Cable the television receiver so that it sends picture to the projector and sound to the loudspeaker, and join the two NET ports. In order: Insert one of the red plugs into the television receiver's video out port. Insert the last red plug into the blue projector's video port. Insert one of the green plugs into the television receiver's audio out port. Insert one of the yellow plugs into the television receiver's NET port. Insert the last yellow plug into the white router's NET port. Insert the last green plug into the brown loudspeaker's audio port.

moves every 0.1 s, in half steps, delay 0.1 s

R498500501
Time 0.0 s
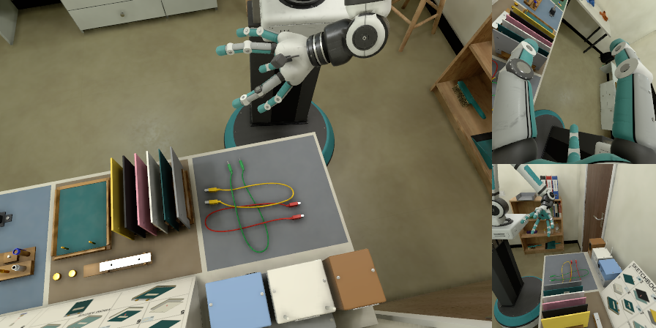C566 R494636364414550511520514597158t500410647i585472647m553573647r447573647l415472647e534532426

B495502506
B484507520
R500496506 B471513535
B463517544
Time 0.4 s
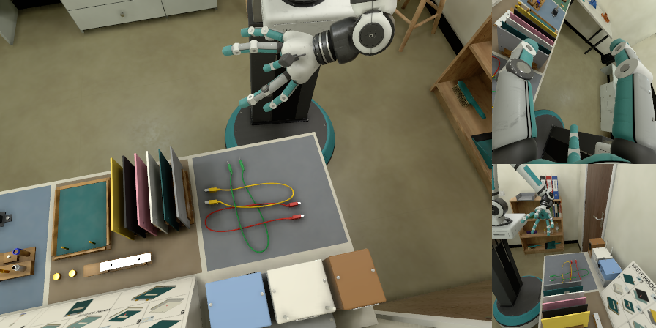C566 R499637366414550508517513598158t500410647i585472647m553573647r447573647l415472647e536532429

B463517545
B471513536
B485506519
hold
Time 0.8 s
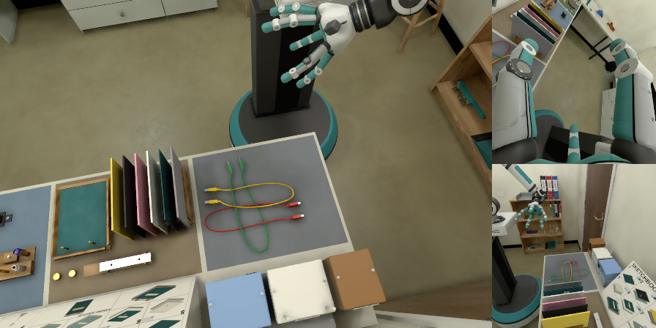C566 R517635380413549497504514599158t500410647i585472647m553573647r447573647l415472647e546532447

hold
hold
hold
hold
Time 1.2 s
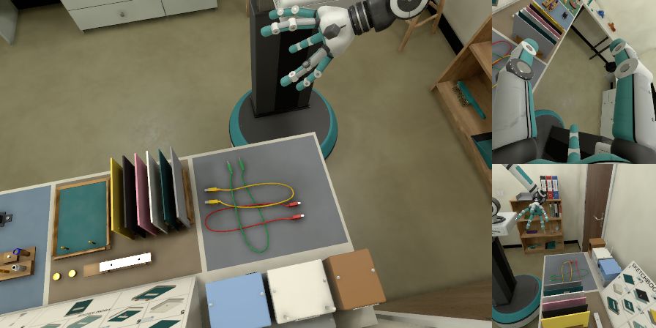C566 R516636378413550497505514599158t500410647i585472647m553573647r447573647l415472647e546532446

hold
hold
hold
hold
R498506501e500508500
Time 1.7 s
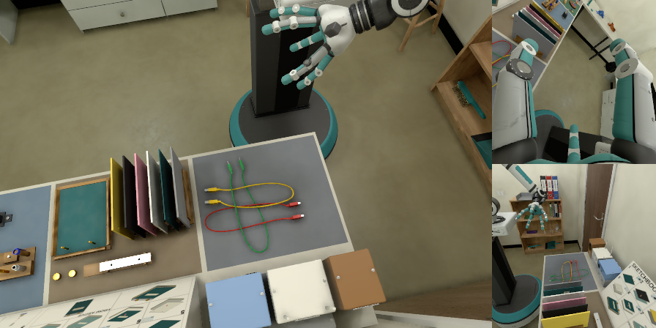C566 R517636378413550497505514599158t500410647i585472647m553573647r447573647l415472647e546532447

R498518501e500518500
R498528501e500530500
R498536501e500538500
R498544501e501542496
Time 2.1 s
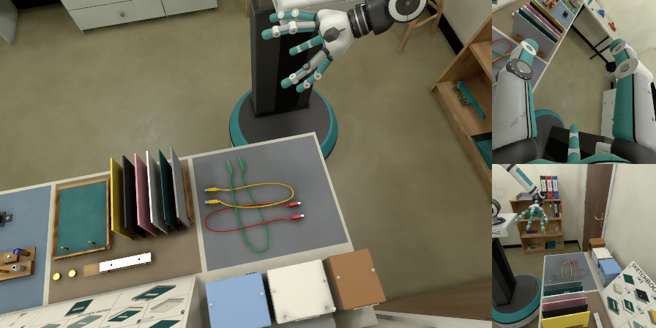C566 R517641378413550497505514599158t500410647i585472647m553573647r447573647l415472647e546538446

R498550501e503542490
R498546501e502540494
R498540501e500540500
R498538501e499540502
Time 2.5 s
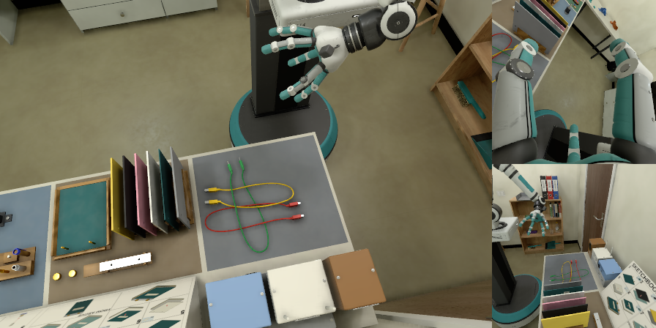C566 R517652378413549497505514599158t500410647i585472647m553573647r447573647l415472647e546547445

R498538501e500540500
R498536499e499540502
R498538499e499540502
R498540501e500540500
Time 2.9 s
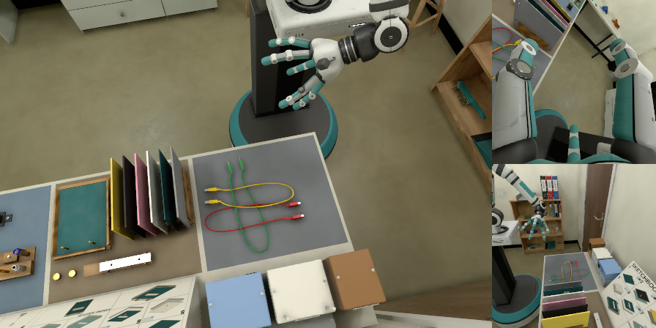C566 R517659378413549497505514599158t500410647i585472647m553573647r447573647l415472647e546554445

R499538502e499540502
R499540502e500542500
R498540501e500542500
R498538501e499540502
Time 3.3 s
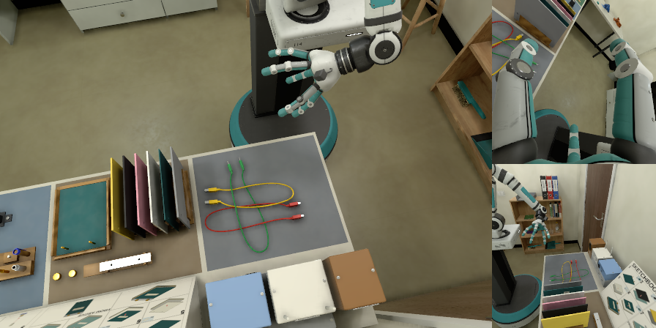C566 R517670379413549497505514599158t500410647i585472647m553573647r447573647l415472647e546565445

R498538501e499540502
R498540501e500540500
R498540501e500540500
R498538501e500540500
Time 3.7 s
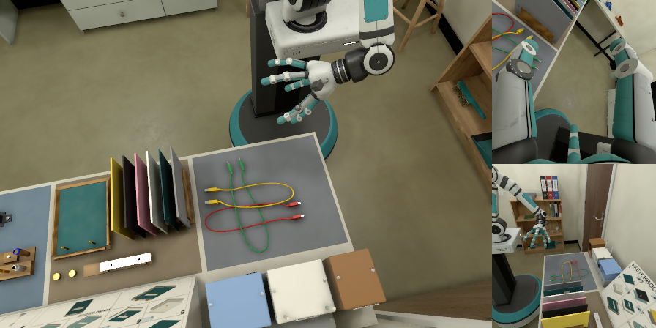C566 R517677379413550497505514599158t500410647i585472647m553573647r447573647l415472647e546572445

R498532501e498538506
R498524499e497536512
R498512499e498522508
hold
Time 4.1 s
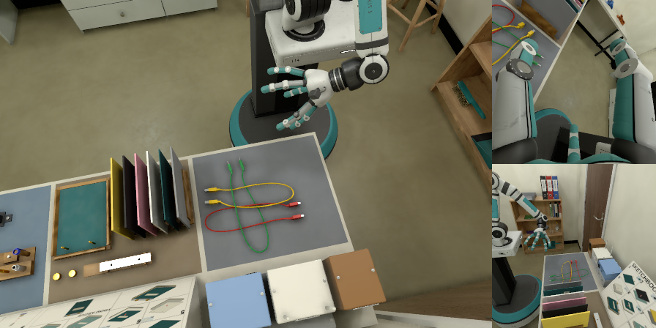C566 R517685378413550497505514599158t500410647i585472647m553573647r447573647l415472647e546582447

hold
R499502502
hold
hold
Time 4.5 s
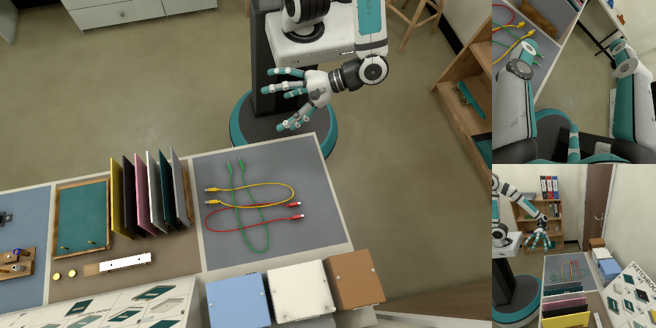C566 R517685378413550497505514599158t500410647i585472647m553573647r447573647l415472647e546581447

Rt500504502i498501501m499498501r501498501l502501501
Rt500530509i489505505m493490505r507491505l511505505
Rt500563508i469513510m480473510r521474510l531514510
Rt500587494i447521508m466455508r535456508l552523508
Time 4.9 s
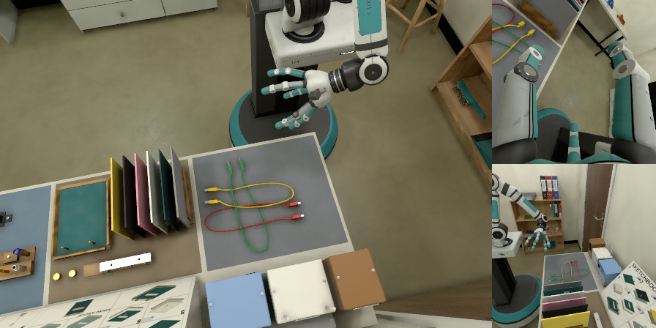C566 R517685378413550497505514599128t500440656i575477652m546563652r454564652l425477652e546581447

Rt500582477i450520504m468457504r533458504l550521503
Ri466513499m479471499l533514499
Rt500522486i484506498
Rt500507495i498501499m498498499r502498499l502501499
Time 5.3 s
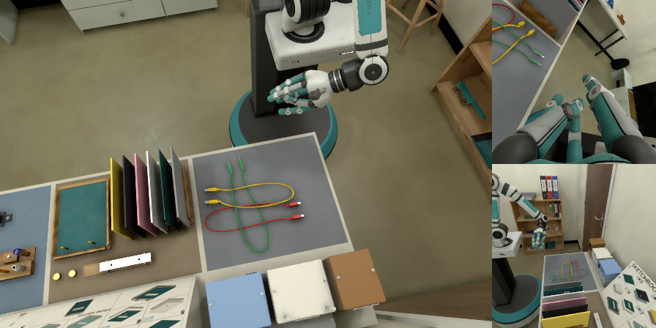C566 R517685378413550497505514599034t500520634i527496656m516522656r486524656l472498655e546581447

Rt500498502i497500494m497496494r502497494l509501493
Rt500491506i495499479m498496479r502495479l506497479
Rt500486509i495497461m498497461r500496461l502495462
Rt500482510i504495461m504504461r496503461l494494464
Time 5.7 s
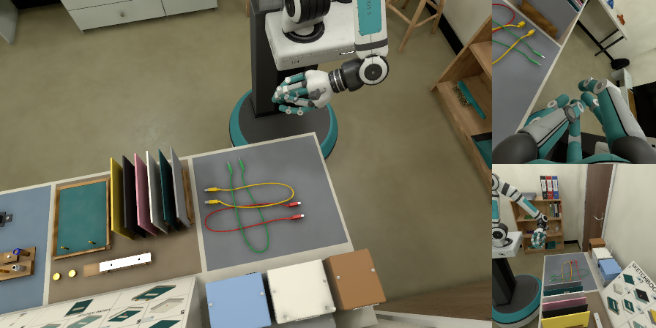C566 R517685378413550497505514599022t500517636i517496634m513515636r488516637l483497634e546581447

Rt500485509i508495475m503506476r497505475l491495475
Rt500489506i507497490m502505491r498504491l494497490
Ri504499497m502504497r498503497l497498496
Rm501502497r499502496
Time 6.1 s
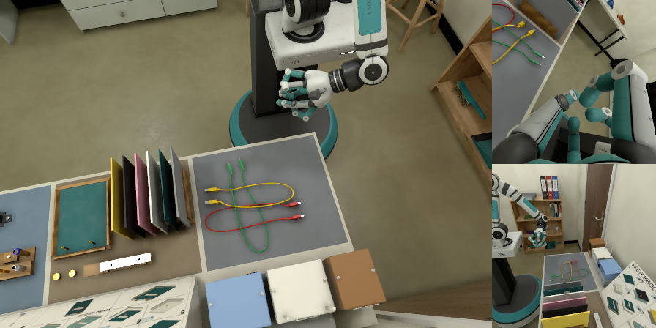C566 R517685378413550497505514599018t500501646i525492609m515520611r485520611l475492609e546581447

Rt500491502i501500499m495494502r505494502l507502502
Rt500484505m496495503r504495503
Rt500484504m502503506r498503506l507503502
Rt500484503m505507508r495507508l508503502
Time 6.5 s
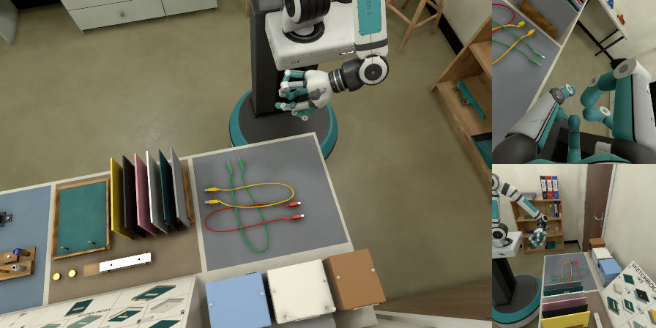C566 R517685378413550497505514599022t500486650i526492608m513518613r487518613l481494612e546581447

Rt500483502m505507508r495507508l508503502
Rt500484501m503504506r497504506l508502501
Rt500484500m502503506r497503506l508502501
Rt500484499m502503506r498503506l508503501
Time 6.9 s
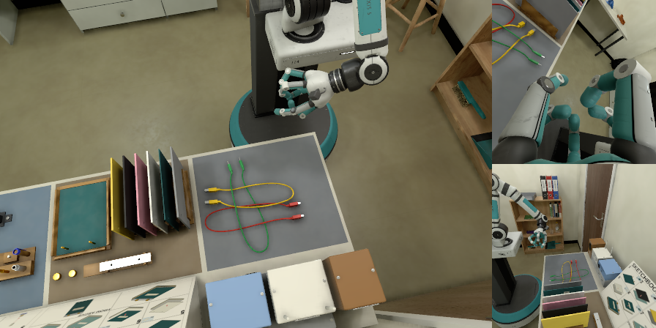C566 R517685378413550497505514599047t500467652i526492608m518525622r482525622l490497614e546581447

Rt500484498m502503505r498503505l508503500
Rt500484497m502503505r498503505l508503500
Rt500491497m502503505r498503505l508503498
Rt500499497m502503505r498503505l508503496
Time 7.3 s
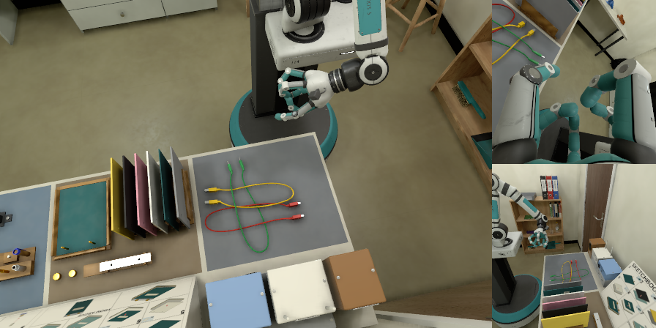C566 R517685378413550497505514599064t500449649i526492608m520528628r480528628l498500615e546581447

Rt500505497m503503505r497503505l508503494
Rt500505497m503503505r497503505l508502493
Rt500503499m503504505r497504505l508502492
R496498501t500499500m503504504r497504504l508502492
